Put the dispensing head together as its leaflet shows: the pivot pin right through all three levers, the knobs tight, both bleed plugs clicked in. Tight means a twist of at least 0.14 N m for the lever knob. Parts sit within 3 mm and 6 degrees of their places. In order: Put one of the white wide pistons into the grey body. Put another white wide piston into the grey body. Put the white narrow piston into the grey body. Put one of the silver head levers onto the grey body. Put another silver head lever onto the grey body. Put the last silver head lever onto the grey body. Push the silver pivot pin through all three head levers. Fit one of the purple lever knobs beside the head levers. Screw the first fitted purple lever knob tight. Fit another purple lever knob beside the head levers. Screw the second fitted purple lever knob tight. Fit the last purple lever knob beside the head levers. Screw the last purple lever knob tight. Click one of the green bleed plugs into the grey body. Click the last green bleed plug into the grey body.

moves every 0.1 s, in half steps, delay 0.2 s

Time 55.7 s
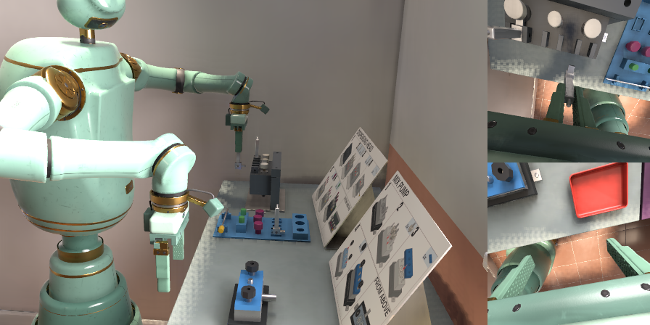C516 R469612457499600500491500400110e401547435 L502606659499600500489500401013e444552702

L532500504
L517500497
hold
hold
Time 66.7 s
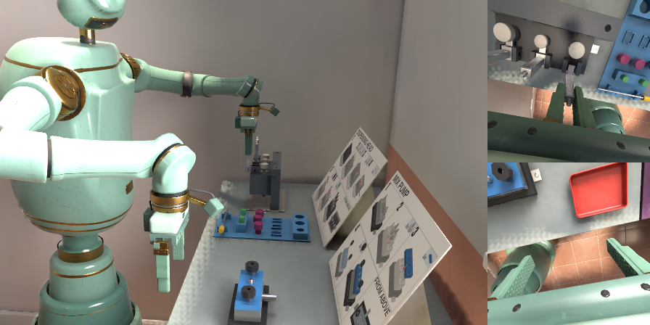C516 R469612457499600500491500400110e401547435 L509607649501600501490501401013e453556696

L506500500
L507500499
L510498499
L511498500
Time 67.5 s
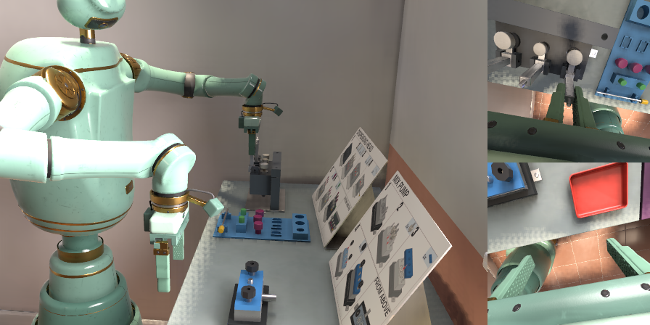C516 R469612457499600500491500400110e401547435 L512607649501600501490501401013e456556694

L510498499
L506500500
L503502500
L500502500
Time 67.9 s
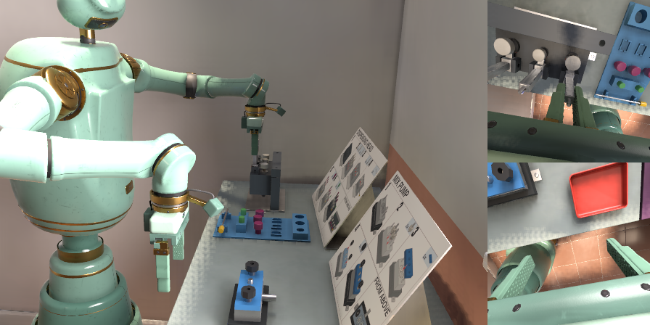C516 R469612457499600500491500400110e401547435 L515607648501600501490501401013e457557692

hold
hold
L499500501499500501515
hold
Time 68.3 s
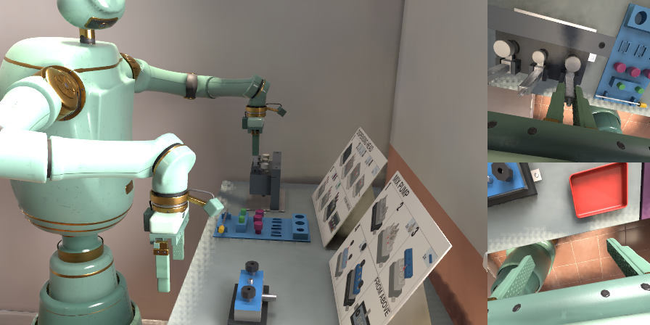C516 R469612457499600500491500400110e401547435 L515607648501600501490501401013e457557692

hold
hold
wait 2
L472498500500510500500
L446498500500522503503
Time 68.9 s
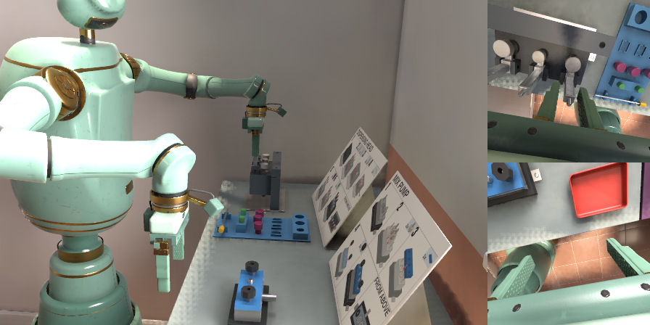C516 R469612457499600500491500400110e401547435 L515607648500600500490500401028e457557692

L444504485501530504500
L454512464501534507500
L469518446501536507500
L479522436503536506500
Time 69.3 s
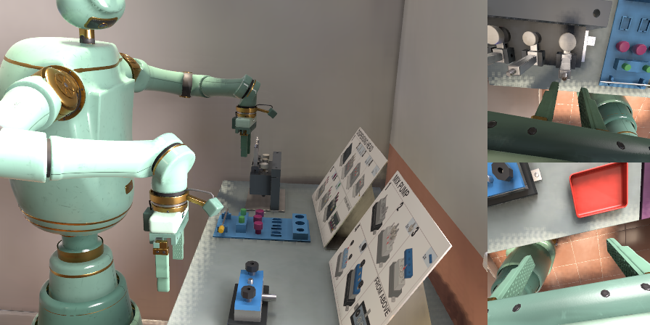C516 R469612457499600500491500400110e401547435 L504608645498600501470500405031e454557695

L484524435503536506500
L484524435503536506500
L484524435503536506500
L484524435503536506500
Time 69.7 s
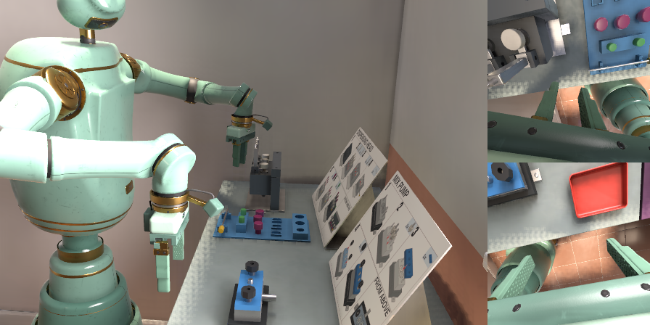C516 R469612457499600500491500400110e401547435 L500613631494600504445500416031e461562688

L484524435504536504500
L484524435504536504500e532530447
L485524436504536504500e529530444
L484524438504536504500e526524444
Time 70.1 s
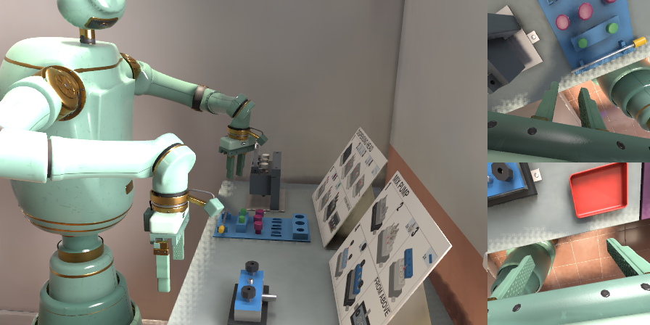C516 R469612457499600500491500400110e401547435 L497619617492599509424500435031e468567677

L485524436506536503500e525522439
L485524436506536503500e522524437
L484524435504536501500
L485522436504536501500
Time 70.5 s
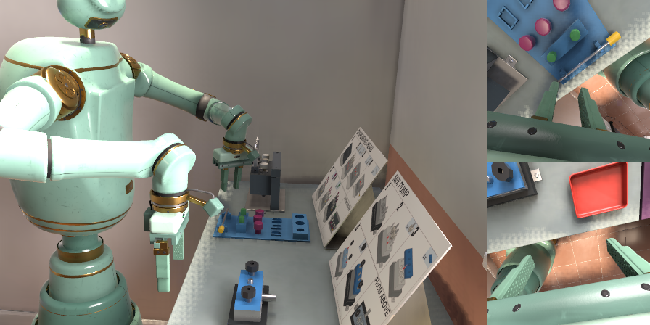C516 R469612457499600500491500400110e401547435 L493624603493599516409500458031e474572663

L486522435504536501500
L486524438506536500500
L486526438506536500500
L488526442506534500500e495530435
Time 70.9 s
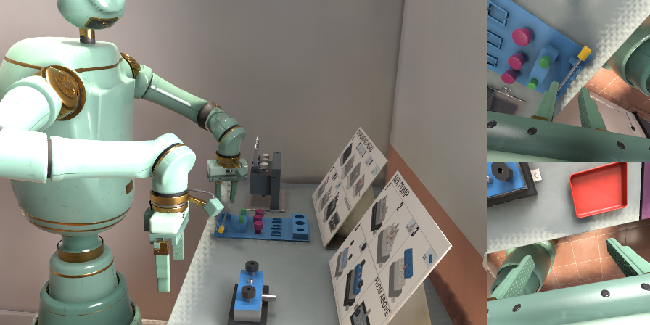C516 R469612457499600500491500400110e401547435 L490630589496598521401500484031e477576648

L492534460506532500500
L496538479503528500500
L497526491501516499500
L497508500500506500500
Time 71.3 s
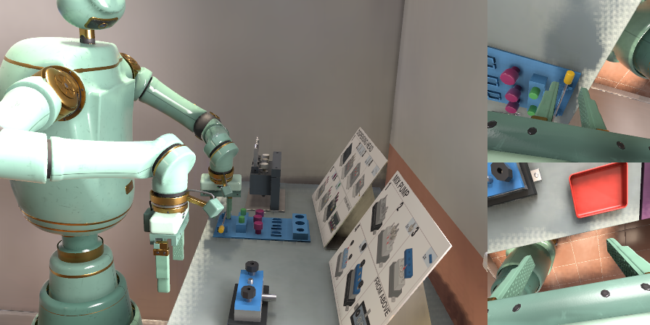C516 R469612457499600500491500400110e401547435 L488637580501597525400499508031e475583637

L499500501
hold
L500502500
L500518503
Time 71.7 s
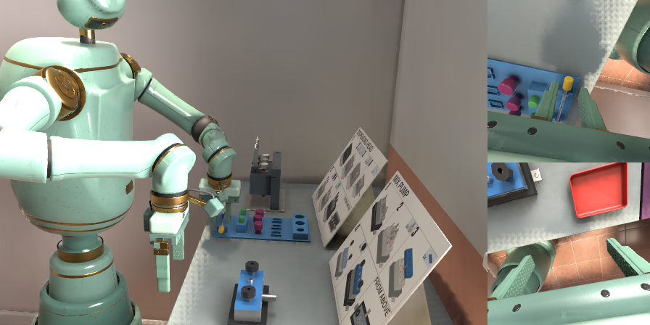C516 R469612457499600500491500400110e401547435 L488638580502597526401499511031e474584637

L500534508
L500538511
L500534508
L500520506
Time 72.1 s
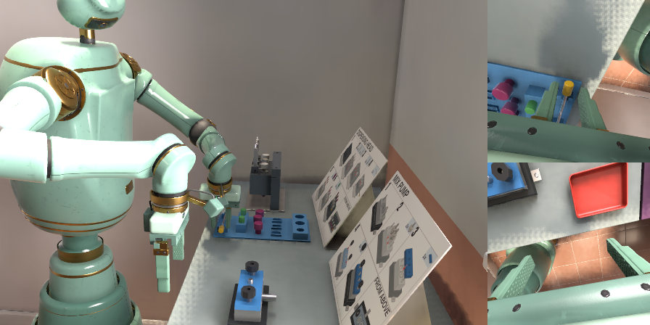C516 R469612457499600500491500400110e401547435 L488644581502597525401499510031e471588638

hold
hold
hold
L500498500499500499469
hold
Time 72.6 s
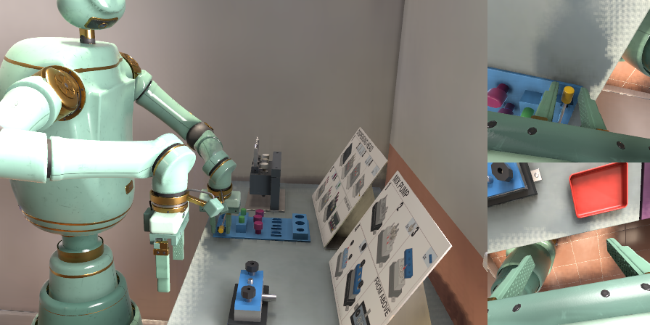C516 R469612457499600500491500400110e401547435 L488647582502597525401499510031e470589638

hold
hold
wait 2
L503470503
L508442509
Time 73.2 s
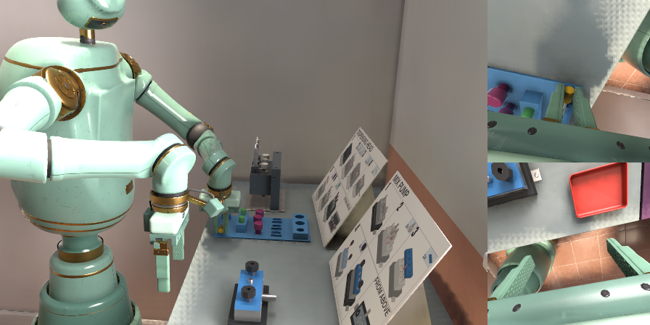C516 R469612457499600500491500400110e401547435 L488647582503597525401500510014e470589638

L532432527e528458523
L556434546e525456531
L567436557501500501500e522454537
L570438560503498500500e520454534
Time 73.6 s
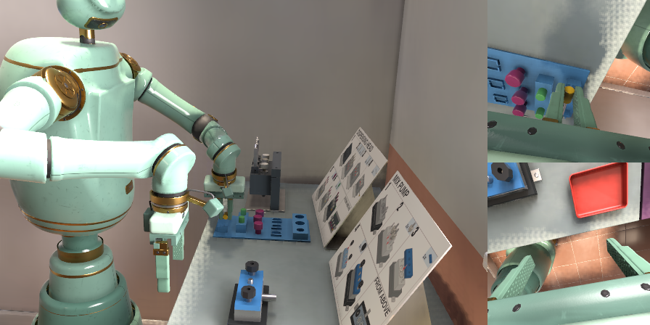C516 R469612457499600500491500400110e401547435 L495634587503597525401500511014e475581643

L562446551e515462527
L548456540
L527476521
L508492509
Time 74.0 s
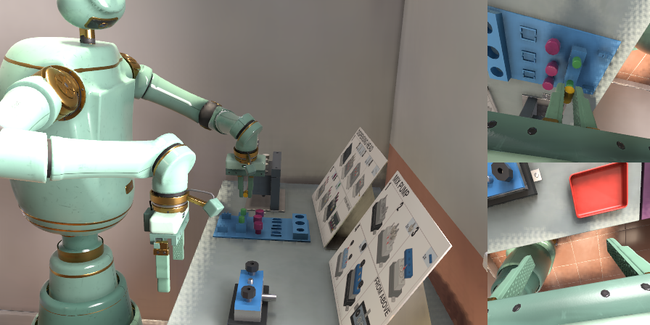C516 R469612457499600500491500400110e401547435 L508622598502597526400500510014e478573650

hold
hold
L501498510
L504496521
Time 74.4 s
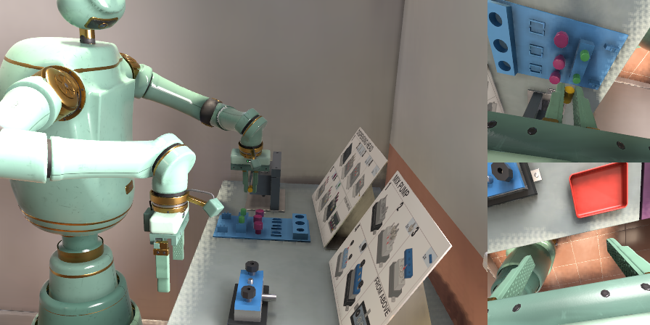C516 R469612457499600500491500400110e401547435 L510621599502597526400500510014e479572651

L504496524
L503498523
L501500524500502500500
L503500528
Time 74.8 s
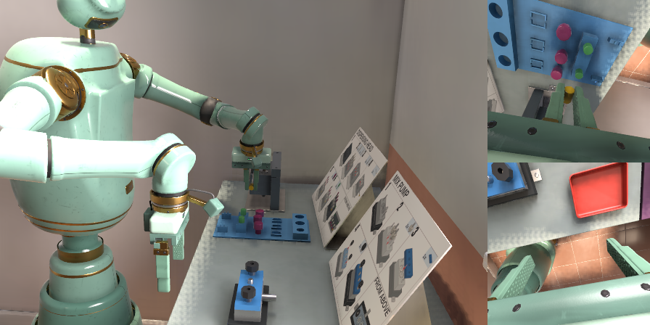C516 R469612457499600500491500400110e401547435 L511621603502597526400500510014e478572654

L503500534
L504498541
L504498544
L502500545e483506531
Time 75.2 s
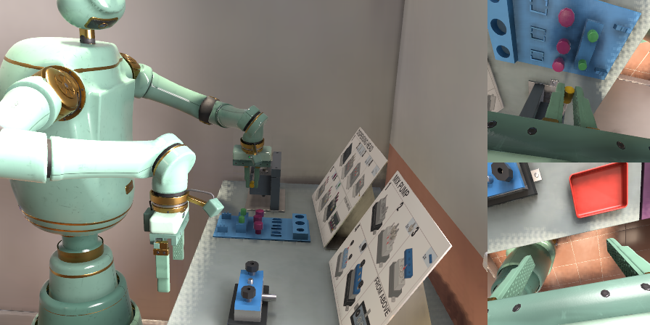C516 R469612457499600500491500400110e401547435 L511621610503597525401500510014e475572660

L502500545e481508530
L504498544
L504498544
L502500545
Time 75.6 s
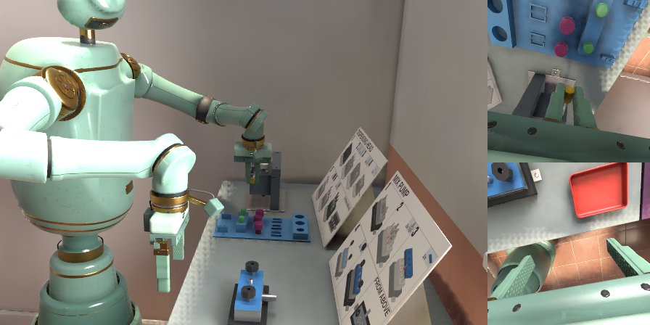C516 R469612457499600500491500400110e401547435 L512621620502597525401500511014e472573667

L502500545
L504500544
L504498544
L504498544
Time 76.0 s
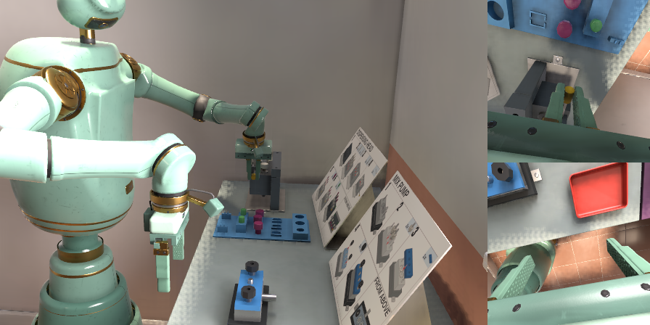C516 R469612457499600500491500400110e401547435 L513621630502597525401500511014e468572673

L504500541
L503500537
L503498531
L501498521
